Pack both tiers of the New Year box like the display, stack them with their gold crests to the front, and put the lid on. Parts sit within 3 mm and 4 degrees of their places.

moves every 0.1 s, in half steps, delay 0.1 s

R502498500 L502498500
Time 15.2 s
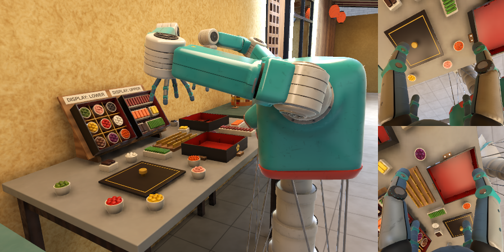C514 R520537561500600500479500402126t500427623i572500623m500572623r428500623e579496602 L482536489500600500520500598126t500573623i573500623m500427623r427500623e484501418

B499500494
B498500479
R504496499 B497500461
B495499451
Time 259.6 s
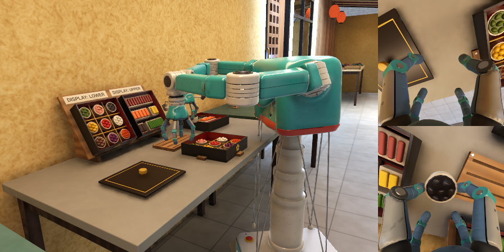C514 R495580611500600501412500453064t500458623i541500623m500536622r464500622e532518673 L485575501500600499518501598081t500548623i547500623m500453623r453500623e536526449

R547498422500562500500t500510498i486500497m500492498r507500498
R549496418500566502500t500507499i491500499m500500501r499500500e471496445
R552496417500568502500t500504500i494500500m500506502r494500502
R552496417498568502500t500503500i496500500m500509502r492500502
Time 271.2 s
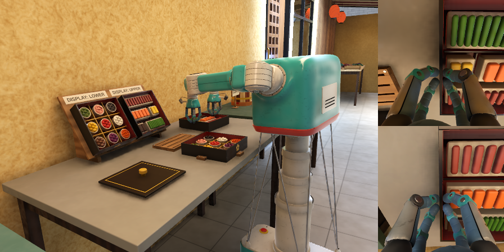C514 R534591674500600500400500490011t500488623i513500624m500512624r487500623e606527671 L501589634500600500489500599011t500512623i513500624m500487623r488500624e507531562

Rt500499500i496500500m500499499r506500500 Lt500499499i498500499m500502499r502500499
Rt500508495i487500493m500486492r512500493 Lt500492495i486500492m500513492r514500492
Rt500516489i476500483m500475482r523500483 Lt500483489i475500482m500525482r525500482
R502494498t500523484i469500473m500468474r530500474 Lt500478484i469500475m500531475r531500474
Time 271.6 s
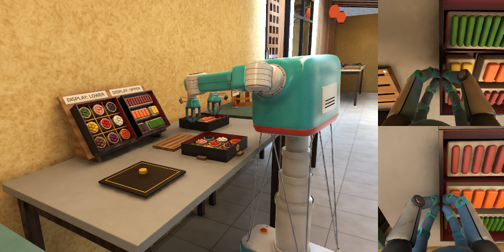C514 R534591674500600500400500490006t500490623i510500624m500510623r491500624e606527671 L501590634500600500489500599006t500510623i510500623m500490623r490500623e507531562

R502484498t500521485i470500475 L502484498t500479485m500529477r530500475
R502472498500498502500t500520486i471500476m500470476r529500476 L505472495i472500477
R504466493500492502500 L515464485502492500500
R505466487500484500500 L526464471502484500500t500481486
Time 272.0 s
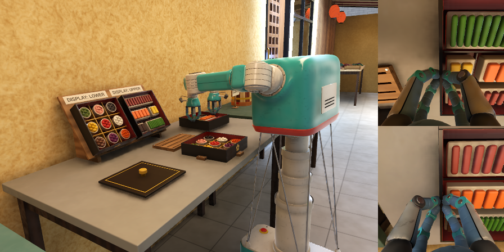C514 R534589674499600499401499489004t500492622i509500623m500509623r491500622e607526672 L502587633500600500488500599004t500508622i509500622m500491622r491500623e506531561

R506474483500480500500 L534476462500480500500
R506486481500478500500 L539486459500478500500
R507494477500476500500 L548492455500476500500
R507494475502472500500 L551492451500472500500
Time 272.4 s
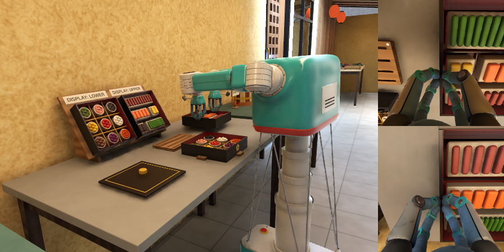C514 R535586670499600499404499473004t500492622i509500623m500509623r491500622e608525672 L509584625500600500473500596004t500508622i509500622m500491622r491500623e499529554

R505492475502474500500 L548492455500474500500
R505494476500478498500 L543492462500478500500e488514481
R505494475500476498500e496494499 L545494460500476500500e490514482
R504494470500472500500e498492500 L550494457500474500500
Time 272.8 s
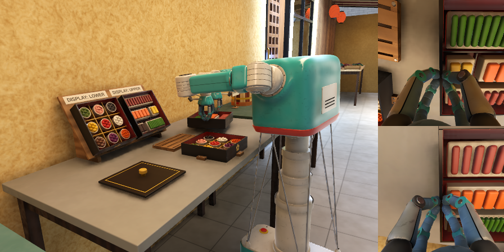C514 R536586665500600499410499456004t500492622i509500623m500509623r491500622e608525673 L519584616499600500455500589004t500508622i509500622m500491622r491500623e495531548

R504492470500474500500e496496497 L549490459500474500500
R506494473500478500500e496500497 L546492463500476500500
R504494472500476500500e495498497 L548494465500476500500
R504496468500474500500 L550496463500474500500
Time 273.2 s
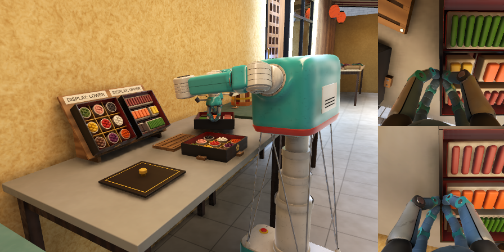C514 R537585659500600499421499439004t500492622i509500623m500509623r491500622e608524672 L530584607499600500439500579004t500508622i509500622m500491622r491500623e493533545

R504494468502474500500 L550492465500474500500
R505492466502476500500 L548490465500474500500
R504492460500472500500 L555494462500472500500
R503494456500468500500 L561494462500470500500
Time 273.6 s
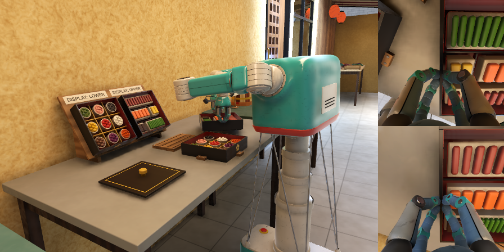C514 R537585651500600499434499425004t500492622i509500623m500509623r491500622e607524672 L540584600499600500424500565004t500509622i509500622m500491622r491500623e493534545

R504494462502472498500 L554494468500474500500
R504494472502482500500t500519487i470500475 L537494477500480500500
R503494486500492500500 L519494488
R503494496 L507492495500498500500
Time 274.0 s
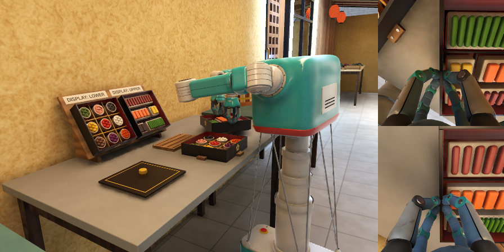C514 R538586644500600499449499414004t500491622i509500623m500509623r491500622e605524670 L550584594500600499414500551004t500509622i509500622m500491622r491500623e495537547

hold
hold
R502500500 L500500498
R502508500 L500510498
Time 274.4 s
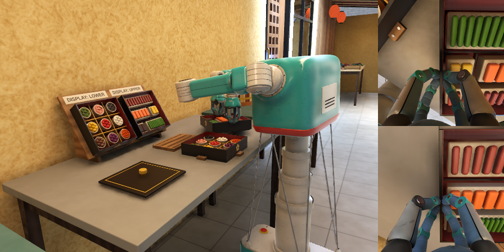C514 R538586644500600499449499414004t500491622i509500623m500509623r491500622e605524670 L550584594500600499414500551004t500509622i509500622m500491622r491500623e495537547

R500514498 L502514498
R500514498 L502514498
R502512498 L502512498
R502508498 L502508498
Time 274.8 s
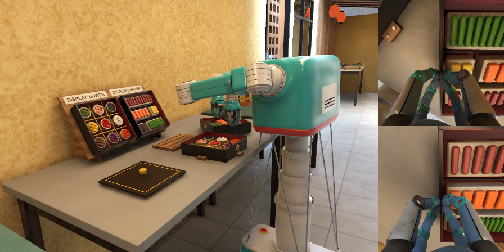C514 R538590644500600499449499414004t500491622i509500623m500509623r491500622e604527670 L550588594500600499414500551004t500508622i509500622m500491622r491500623e496539547

R502502498 L502502498
hold
hold
hold
Rt500510494i483500489m500484490r517500489 Lt500490494i484500490m500516490r517500489
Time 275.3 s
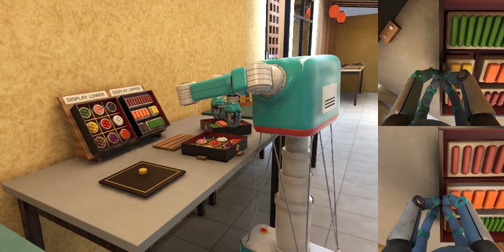C514 R538591644500600499449499414004t500492622i509500623m500509623r491500622e604528670 L550590594500600499414500551004t500508622i509500622m500491622r491500623e496540546

R500494500t500499500i499500500m500499500r501500500 L500490500t500500501i499500500m500501500r501500500
R500488500t500498500i501500500m500501500r499500500 L500484500t500501500i501500500m500499500r499500500
R502482498t500498500i502500500m500503500r497500500 L500480498t500502500i503500500m500497500r497500500
R502476498t500497499i503500499m500503499r497500499 L502478498t500503499i503500499m500497499r497500499
R502478498t500496500i505500499m500505499r495500499 L502480498t500503499i503500499m500497499r497500499
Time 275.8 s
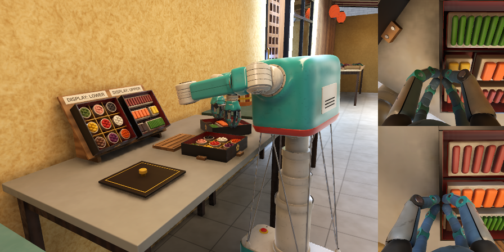C514 R538590644500600499449499414009t500489622i511500624m500512623r489500623e604527670 L550588594500600500414500551009t500511623i511500623m500489623r489500623e496539547

R500486498r495500500 L500488498t500504500i504500500m500496500r495500500
R500494498t500497501
Rm500502501 Lt500503501i503500501m500497501
hold
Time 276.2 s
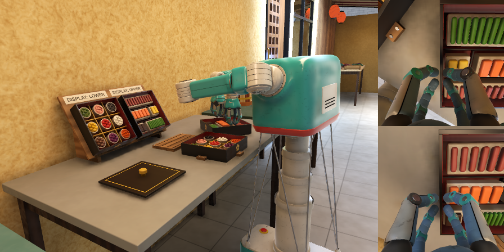C514 R538587644500600499449499414017t500485622i516500623m500516622r484500623e604525670 L550585594500600500414500551016t500515622i515500622m500485622r485500623e495538547

R502496498t500496500i504500500m500504500r497500500 L502496498t500504501i504500501m500496501r496500501
R502488498m500503500 L502488498r496500500
R502478498e504482503 L500478500t500503500i503500500r497500500
R507472495 L493472503500508500500
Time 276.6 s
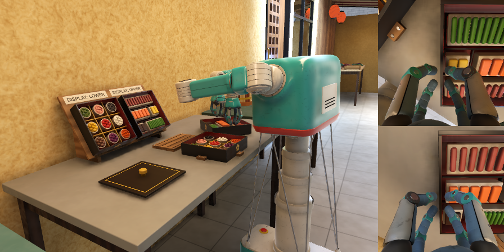C514 R538585644500600499449499414024t500481623i519500623m500519623r482500623e605525670 L550584594500600499414500551024t500519623i518500623m500481623r481500623e495537547

R516470491 L487472505500520500500
R523480486 L482480509500528500500
R533490480 L479490512500532500500
R551496472500498500500 L470496518500544498500
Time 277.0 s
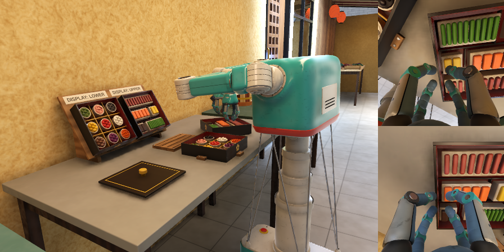C514 R542581642500600499449499414025t500480623i520500623m500519623r481500623e606521672 L547580595500600499423500564026t500520623i519500623m500481623r480500623e494534547

R569496461 L461498523500556498500
R588498451 L456500524502562500500
R597500444502500500500 L457500522502564500500
R585502452 L466498517500552500500
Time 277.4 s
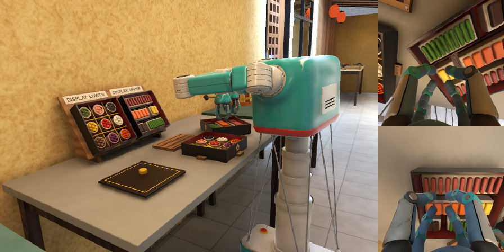C514 R558581632500600499449499414025t500480623i520500623m500519623r481500623e614521676 L538580601500600500456501590026t500520623i519500623m500481623r480500623e493532544

R565508464e518498510 L474496515500542500500
R539516477 L470498518502546500500
R517520489 L463498523502554500500
R505512495 L458496526502562500500
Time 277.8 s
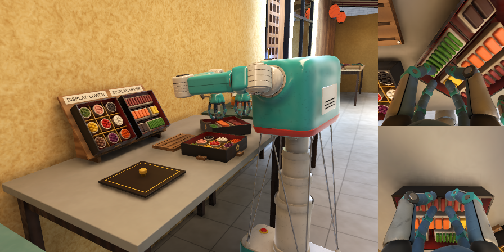C514 R570584626499600500449500414025t500480623i520500623m500519623r481500623e618521679 L531580605500600499492501600026t500520623i519500623m500481623r480500623e492531544

L456498526502566500500
L458502524500562500500
L463506523500556500500
L476514516502538500500
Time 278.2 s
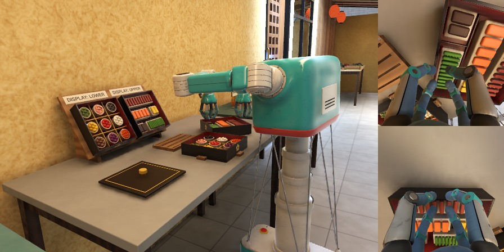C514 R570585625500600500449500414025t500480623i520500623m500519623r481500623e618522679 L521580611501600499538501593026t500520623i519500623m500481623r480500623e492530544

L489520506502520500500
L496514499
L500502500
hold
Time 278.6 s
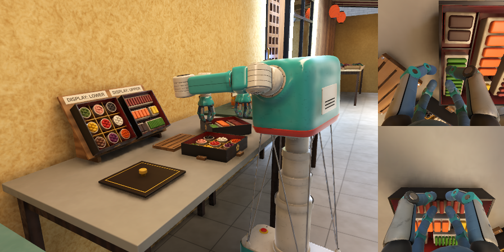C514 R570585625500600500449500414025t500480623i520500623m500519623r481500623e618522679 L518584612500600500550500586026t500520623i519500623m500481623r480500623e493531544

hold
R500504498500502500500 L502502498500502502500
R499512496 L500510500
R499516496500502502500 L500514500
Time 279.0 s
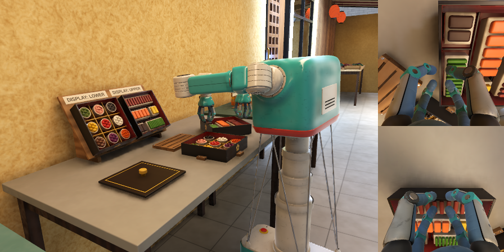C514 R570586625500600499449500414025t500480623i520500623m500519623r481500623e618523679 L518585613500600500551501586026t500520623i519500623m500481623r480500623e493532545

R498516498 L500516500
R500514498 L502514498
R500512500 L502510498500500502500
L500504498
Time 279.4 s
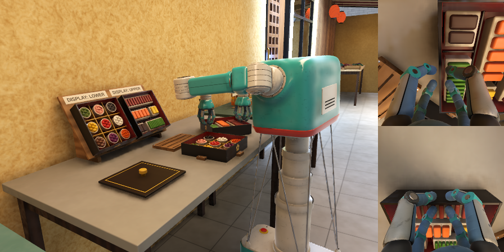C514 R570590625499600499448499415025t500480623i520500623m500519623r481500623e617525678 L518589613499600500551501586026t500520623i519500623m500481623r480500623e493534545

R502500498
hold
hold
Rt500503500i497500500m500496500r503500500 Lt500496500i496500500m500505500r504500500
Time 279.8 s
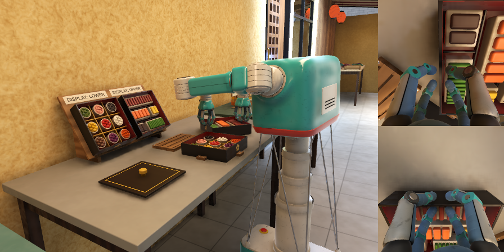C514 R570590625499600499448499415025t500480623i520500623m500519623r481500623e617526678 L518589613499600499551501586026t500520623i519500623m500481623r480500623e493534545

Rt500504500i496500500m500495500r504500500 Lt500495500i495500500m500506500r505500500
Rr504500500
Rt500504500i496500500m500495500r504500500 Lt500495500i495500500m500506499r505500500
Rt500504500i496500500m500495500r504500500 Lt500495500i495500500m500506499r505500500
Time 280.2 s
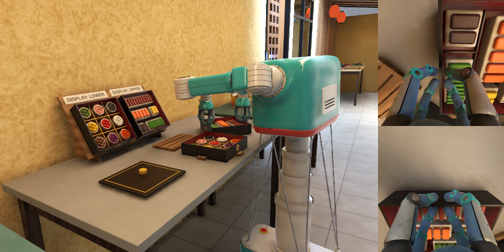C514 R570590625499600499448499414018t500484623i517500623m500515623r484500623e617526678 L518589613499600499551501586016t500515623i515500623m500486624r485500623e493534545

Ri496500500m500495500r504500500 Lt500495500i495500500m500506500r505500500
Rt500504500i496500500m500494499r505500500 Lt500495500i495500500m500501500r505500500
Rt500504500i495500500m500500499r505500500 Lt500501500i494500500m500499500r501500500
Rt500504500i495500500r501500500 Lt500495497i493500496m500508496r507500496
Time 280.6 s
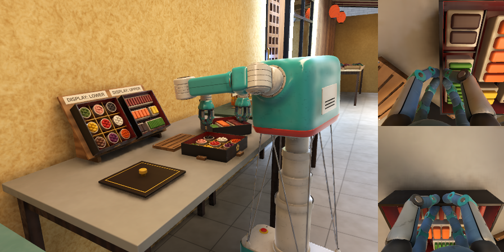C514 R570590625499600499448499414010t500488623i512500623m500511624r488500624e617526678 L518589613499600499551501586009t500511624i511500624m500489624r488500624e493534545

Rt500499500i499500500m500498499r502500499 Lt500487492i481500488m500522487r519500488
Rt500508496i488500493m500485493r514500492 Lt500479486i472500477m500531477r529500478
Rt500516489i477500483m500473483r526500482 Lt500483490i477500484m500524484r524500484
R500496500t500522485i470500476m500468476r532500475 Lt500485490i479500485m500522485r522500485
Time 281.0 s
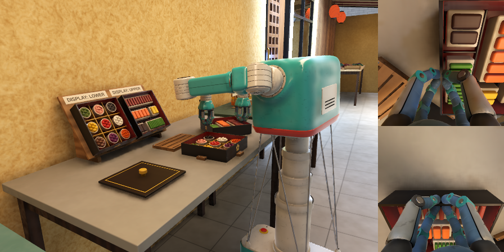C514 R570591625499600499448499414006t500490623i510500623m500510623r490500623e617526678 L518589613499600499551501586004t500509622i508500622m500492622r490500622e493534545

R502486498t500520485i472500477m500470477r530500476 L502486498
R502474498t500519486 L502474498
R500456498i472500477 L500454500t500484490i478500484m500523484r523500484
R501438496 L500442498t500482488i475500481m500526481r526500481
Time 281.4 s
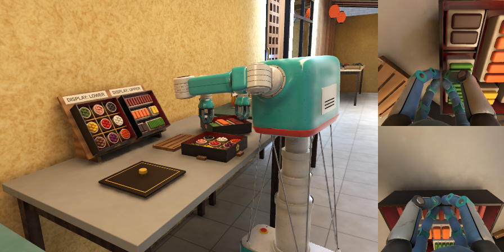C514 R570588625499600499448499414003t500492622i509500622m500509622r491500622e618525678 L518586613499600499551501586004t500509622i508500622m500492622r490500622e493533545

R503432496 L502432498t500480486i473500478m500528478r528500478
R502438498 L502434498t500479485i472500476m500530476r530500476
R502452498 L502450500
R502468498 L500468500i472500477
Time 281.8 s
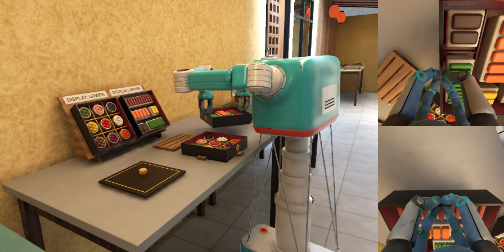C514 R570575625499600499448499414003t500492622i509500622m500509622r491500622e618518678 L518574613499600499551501586004t500509622i508500622m500492622r490500622e493526545

R502482498 L500482498
R502490498
hold
hold
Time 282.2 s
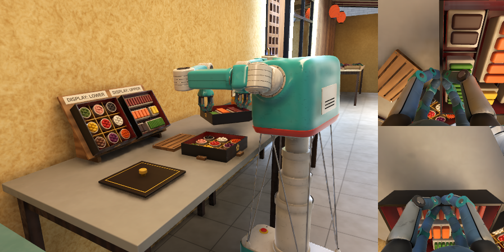C514 R570573625499600499448499414003t500492622i509500622m500509622r491500622e618516678 L518572613499600499551501586004t500509622i508500622m500492622r491500622e493524545

B497500502
B488500506
B477500513
B465500519
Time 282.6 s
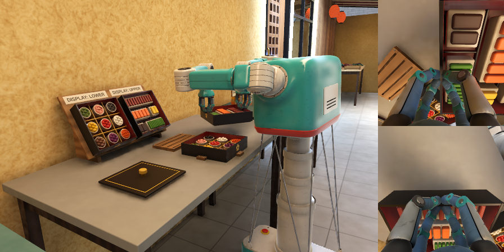C514 R571573622499600499449499414003t500492622i509500622m500509622r491500622e619516677 L520572610499600499550501587004t500509622i508500622m500492622r491500622e495524543

B455500526
R503494496 L503492496 B447500531
B442501536
L503492496 B438501540
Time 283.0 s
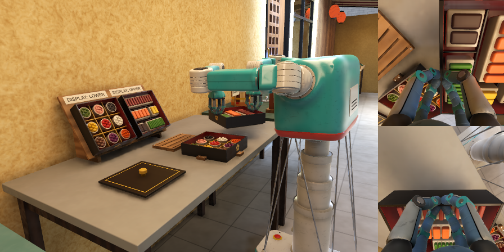C514 R583573606499600499455499411003t500492622i509500622m500509622r491500622e626516665 L533572590499600499544501590004t500509622i508500622m500492622r491500622e511524523

B437502545
B440502547
B445502550
B452503548
